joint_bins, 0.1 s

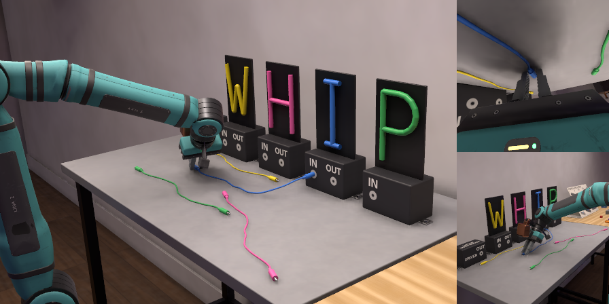R joints -1 -11 122 41 73 -105, 520 148 16, -2 63 -78, -100 -3 0, 17. Camera 108 -1462 579, 29 91 -30, 94 -32 -6

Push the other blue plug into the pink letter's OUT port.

128 128 128 128 128 128 0
